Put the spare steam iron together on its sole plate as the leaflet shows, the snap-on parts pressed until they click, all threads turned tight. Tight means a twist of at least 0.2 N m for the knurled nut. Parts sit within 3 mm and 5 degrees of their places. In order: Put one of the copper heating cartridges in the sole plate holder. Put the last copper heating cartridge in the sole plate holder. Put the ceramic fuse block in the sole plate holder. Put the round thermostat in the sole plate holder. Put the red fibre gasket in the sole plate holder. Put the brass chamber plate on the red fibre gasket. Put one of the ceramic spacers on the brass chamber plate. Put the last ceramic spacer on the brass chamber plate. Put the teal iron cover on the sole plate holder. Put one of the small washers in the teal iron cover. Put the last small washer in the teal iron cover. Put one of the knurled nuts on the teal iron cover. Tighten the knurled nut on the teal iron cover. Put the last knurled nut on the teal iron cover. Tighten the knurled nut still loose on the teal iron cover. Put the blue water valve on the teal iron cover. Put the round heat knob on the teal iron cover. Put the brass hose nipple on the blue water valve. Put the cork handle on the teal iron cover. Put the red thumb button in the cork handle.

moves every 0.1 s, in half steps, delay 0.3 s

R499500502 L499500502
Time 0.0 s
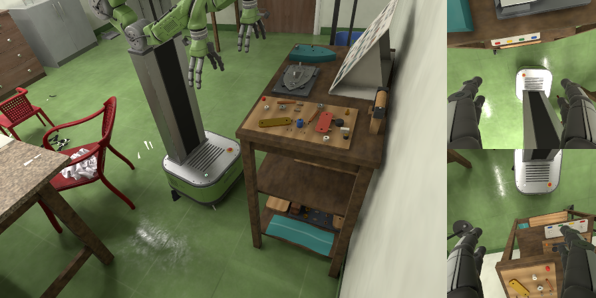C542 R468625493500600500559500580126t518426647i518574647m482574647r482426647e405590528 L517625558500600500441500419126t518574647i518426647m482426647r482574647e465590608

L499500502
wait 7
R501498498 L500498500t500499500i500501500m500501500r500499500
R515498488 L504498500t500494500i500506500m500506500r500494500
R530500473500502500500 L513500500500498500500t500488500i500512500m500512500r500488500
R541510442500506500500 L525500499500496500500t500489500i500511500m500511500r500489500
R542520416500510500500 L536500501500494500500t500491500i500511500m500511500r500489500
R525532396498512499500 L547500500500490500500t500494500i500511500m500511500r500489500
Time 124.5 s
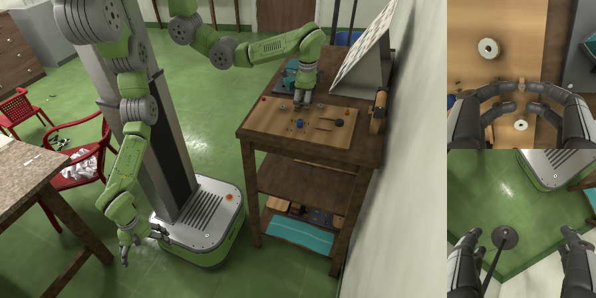C542 R410700358500600500590500543126t518426647i518574647m482574647r482426647e417617432 L556654466500600500545500589011t519513631i518486631m482486631r482514631e487607497

Li500499500m500505500r500495500
Lt500499498i500503498m500502498r500498498
Lt500495497i500507497m500504496r500496496
Lt500495498
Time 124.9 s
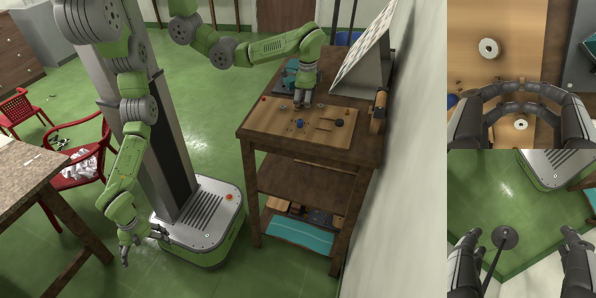C542 R410700358500600500590500543126t518426647i518574647m482574647r482426647e417617432 L556654466500600500545500589005t519510631i518490631m482492631r482508631e487607497

Lt500501501i500501500m500501500r500499500
Lt500499500i500502499m500503500r500498500
hold
Li500503499r500497499
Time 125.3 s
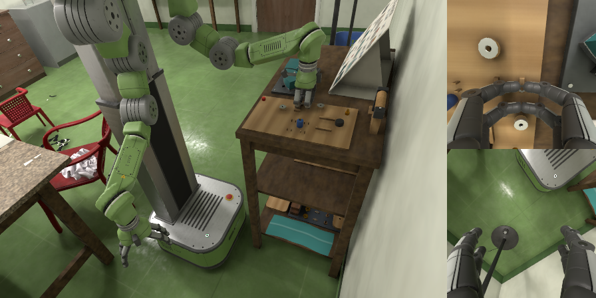C542 R410700358500600500590500543126t518426647i518574647m482574647r482426647e417617432 L556654466500600500545500589003t519510630i518491630m482494630r482507630e487607497

Lr500496499
hold
Lm500503498
L499496502i500503498
L500482504500504500500
L499466511500512500500
L500460527500536500500t500499500m500504498r500496498
L501462541500560500500i500501500
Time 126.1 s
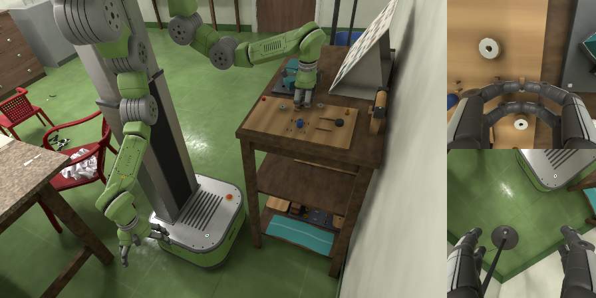C542 R410700358500600500590500543126t518426647i518574647m482574647r482426647e417617432 L557654467500600500546500589002t519509630i518492630m482494631r482506631e488607497

L503466551500570500500t500499500
L501480537500548500500t500498499i500502499m500505497r500495497
Li500503499m500506497r500494497
Lt500498499
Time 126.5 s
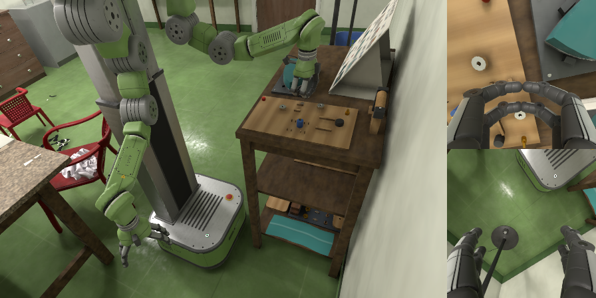C542 R410700358500600500590500543126t518426647i518574647m482574647r482426647e417617432 L557646473500600500571500571000t519508630i518493629m482494631r482506631e487603498

L498500499500500500500r500494497
L499498497500496500500t500500499i500501500m500504498r500496498
L498498495500490500500t500504500i500495501m500497499r500504499
L498496487500482500500t500507501i500491502m500491500r500510500
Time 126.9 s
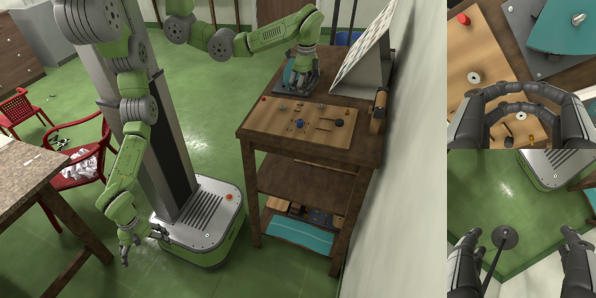C542 R410700358500600500590500543126t518426647i518574647m482574647r482426647e417617432 L557644476500600500580500559000t519507630i518494629m482494631r482506631e486600500

L498496478500474500500t500507501i500490501m500490500r500510500
L500496473500468500500
L500498470500464500500i500497500
L499502472500464500500m500499500r500501500
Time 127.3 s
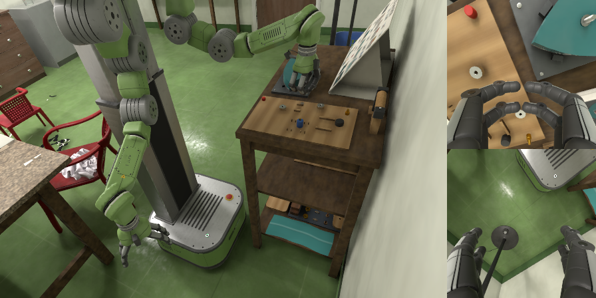C542 R410700358500600500590500543126t518426647i518574647m482574647r482426647e417617432 L557644474500600500574500567008t519513630i518489630m482489630r482511630e487601499

L499506477500466500500
L499510484500472500500
L498512490500482500500
L499508497498490499500
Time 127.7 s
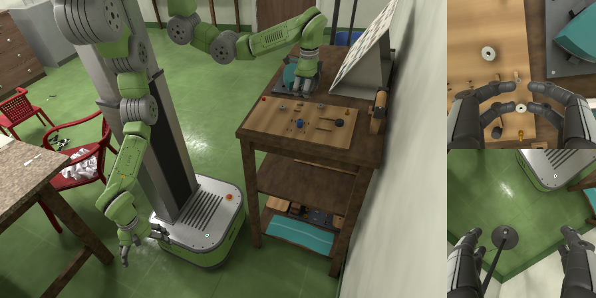C542 R410700358500600500590500543126t518426647i518574647m482574647r482426647e417617432 L558644468500600500555500584016t519516630i518484630m482484631r482516630e489602497

hold
hold
L499504502t500501500i500499500m500499500r500501500
L499508502t500502500i500498500
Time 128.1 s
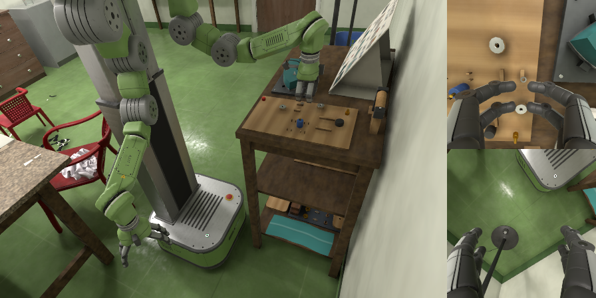C542 R410700358500600500590500543126t518426647i518574647m482574647r482426647e417617432 L558646466500600500544500590016t519516630i518484630m482484631r482516630e490604496

L502516501
L502522501501502498500
L502524501
L502524501
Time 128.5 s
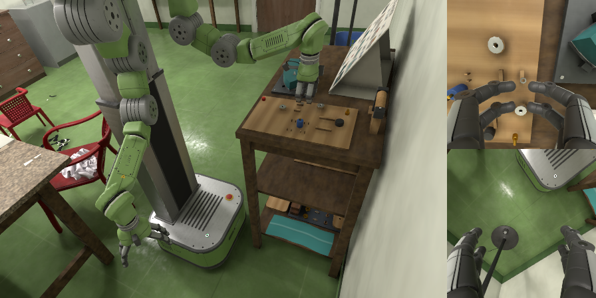C542 R410700358500600500590500543126t518426647i518574647m482574647r482426647e417617432 L558648466500600500544500590018t519517630i518483630m482483631r482517631e489604496

L502518501500500500500
L499512502
L499506502
hold
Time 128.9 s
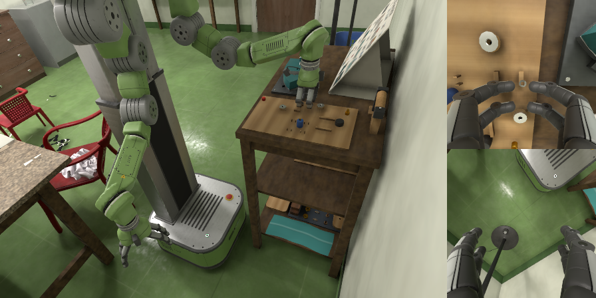C542 R410700358500600500590500543126t518426647i518574647m482574647r482426647e417617432 L559653466500600500545500589020t519518630i518482630m482483631r482517631e489607496

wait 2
Lt500494500i500505500m500505500r500495500
hold
Lm500505500r500495500
Lt500497500i500505500m500505500r500495500
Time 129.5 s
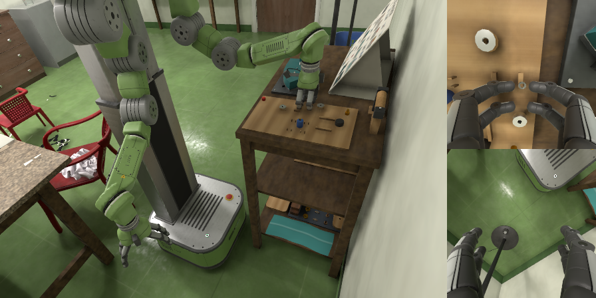C542 R410700358500600500590500543126t518426647i518574647m482574647r482426647e417617432 L559654466500600500545500589020t519518630i518482630m482483631r482517631e489608496

Lt500497500i500505500m500505500r500495500
Lt500502500i500499500m500505500r500495500
Li500499500m500505500r500495500
Lt500499499i500502499m500501499r500499499
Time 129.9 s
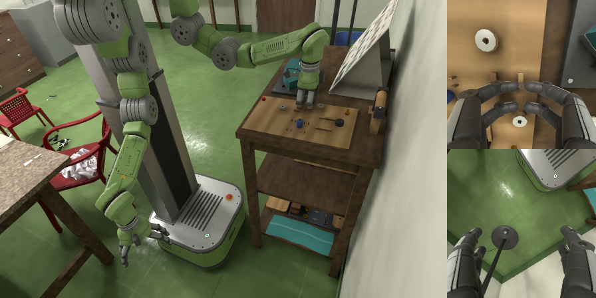C542 R410700358500600500590500543126t518426647i518574647m482574647r482426647e417617432 L559654466500600500545500589009t519512630i518487630m482488631r482511631e489608496

Lt500496498i500506497m500503497r500497497
Lt500495498i500507497m500504497r500496497
hold
hold
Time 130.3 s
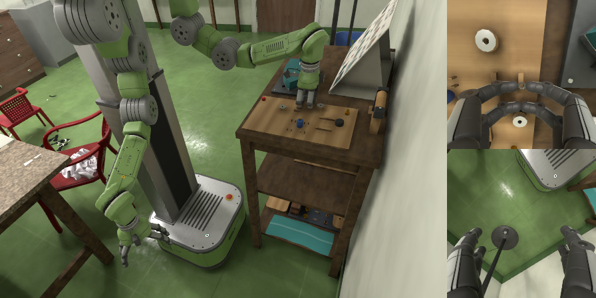C542 R410700358500600500590500543126t518426647i518574647m482574647r482426647e417617432 L559654466500600500545500589010t519513630i518487631m482493631r482507631e489608496

hold
L499482506500506500500
L499466511500514500500
L500458527500536500500
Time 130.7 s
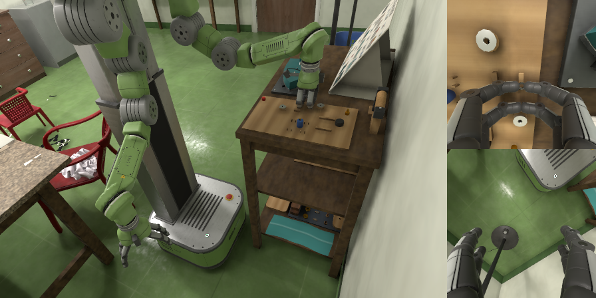C542 R410700358500600500590500543126t518426647i518574647m482574647r482426647e417617432 L559654466500600500545500589005t519510629i518489630m482494629r482506629e489607496

L498462542500558500500
L499464554500572500500
L500470561500578500500
L502474566502582501500
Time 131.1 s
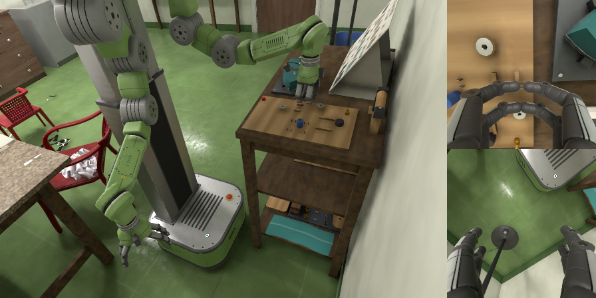C542 R410700358500600500590500543126t518426647i518574647m482574647r482426647e417617432 L559649468500600500556500583005t519510630i518490630m482494630r482506629e489605497

L501476568502582501500
L501478568502582501500
L500480570502582501500
L499482572500580500500
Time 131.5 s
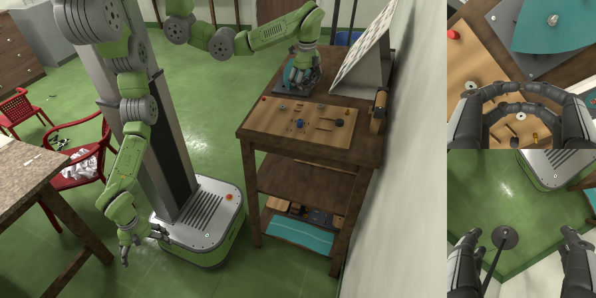C542 R410700358500600500590500543126t518426647i518574647m482574647r482426647e417617432 L559642481501600500591500540005t519510630i518490630m482494630r482506629e487599501

L501484572500580500500
L501486572502582501500e500488518
L501486572503580499500e503500515
Re500502500 L502490571501580498500e504506518
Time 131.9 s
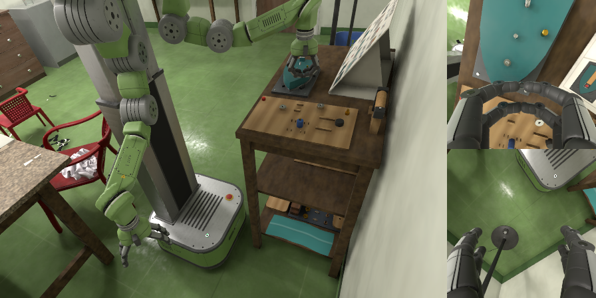C542 R410700358500600500590500543126t518426647i518574647m482574647r482426647e417617432 L559638496500600499598500482005t519510630i518490630m482494630r482506629e485593506

L501494568500580500500e505498516
L500500565502578501500e505498516
L499506558502572501500e504498513
L498516544500552500500
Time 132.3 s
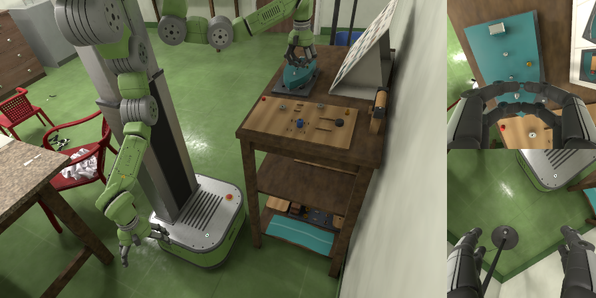C542 R410699358500600500590500544126t518426647i518574647m482574647r482426647e417617432 L560635511500600500572500430005t519510630i518490630m482494630r482506629e485592509

L499520529501532498500
L500514513501516498500
L498504504
hold
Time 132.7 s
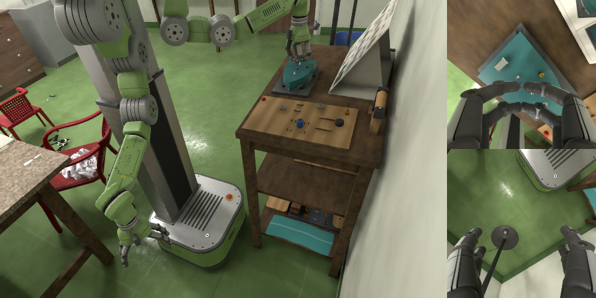C542 R410699358500600500590500543126t518426647i518574647m482574647r482426647e417617432 L560637523499600499530500405005t519510630i518490630m482494630r482506629e486592512

hold
hold
hold
hold
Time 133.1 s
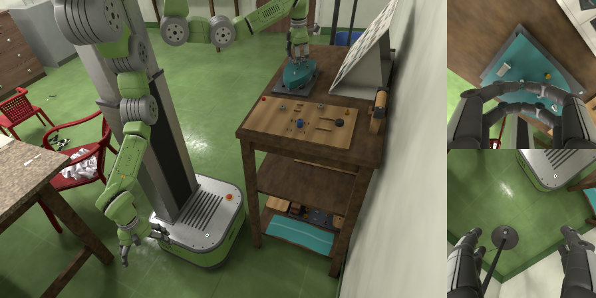C542 R410700358500600500590500543126t518426647i518574647m482574647r482426647e417617432 L560639525500600500523500403005t519510630i518490630m482494630r482506629e486593513

L498502499
L498504499
L498508499
L499508502
L499510502
L497510501
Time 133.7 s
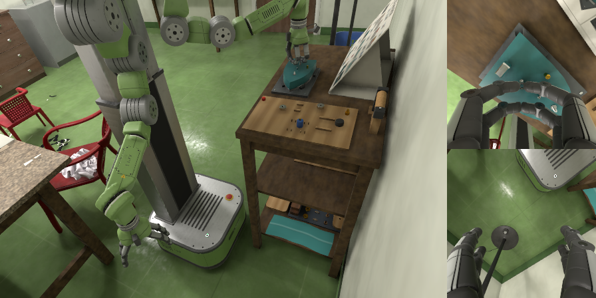C542 R410700358500600500590500543126t518426647i518574647m482574647r482426647e417617432 L560640524500600500523500403005t519510630i518490630m482494630r482506629e486593513

L498510499
L498510499
L498510499
L497508501
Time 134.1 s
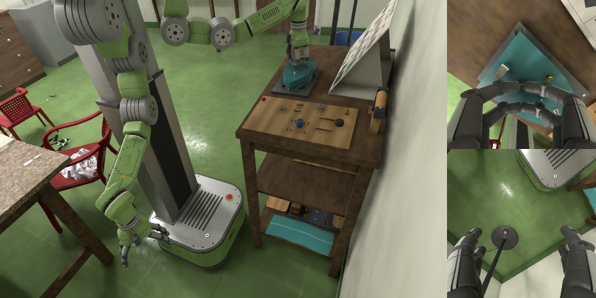C542 R410700358500600500590500543126t518426647i518574647m482574647r482426647e417617432 L560642525500600500523500403005t519510630i518490630m482494630r482506629e485594513

hold
hold
hold
hold
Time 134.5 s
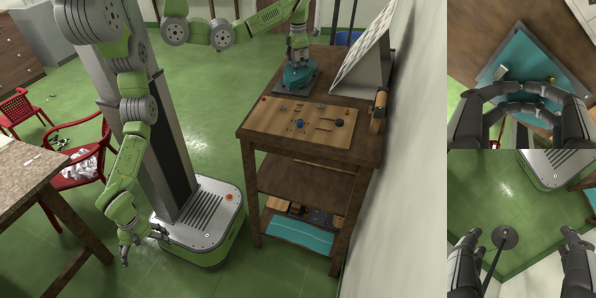C542 R410700358500600500590500543126t518426647i518574647m482574647r482426647e417617432 L560644525500600500523500403005t519510630i518490630m482494630r482506629e485595513

Lt500499500i500503499m500502499r500498499
L498500499t500501500i500501500m500501500r500499500
Li500499500m500499500r500501500
L498498499t500502500i500498500m500498500r500502500
Lt500503500i500497500m500497500r500503500
Lt500503500i500496500m500497500r500504500
